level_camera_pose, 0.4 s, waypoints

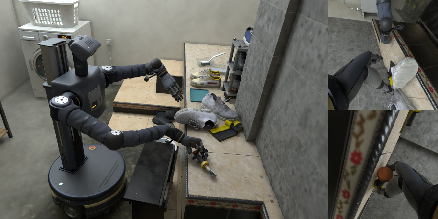R 239 868 933, 41 37 -83, 87 10 48, 34, tips 15 22 124, 24 72 125, 6 72 125, -10 40 64, -22 40 57. L 116 694 1293, 67 73 9, -13 -1 99, 96, tips 15 12 123, 21 -106 124, 4 -107 125, -12 -107 122, -27 -101 104. Base. Camera 1564, 3 53 85, 100 -6 0
R560717483541537417587510548034t500500500i500500500m500500500r500500500l500500500 L529673573567573509487499599096t500500500i500500500m500500500r500500500l500500500 B500500500

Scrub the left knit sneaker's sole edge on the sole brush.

R560718483545515412589502546034r500500501l500500502 Li500499500r500499500l500497498
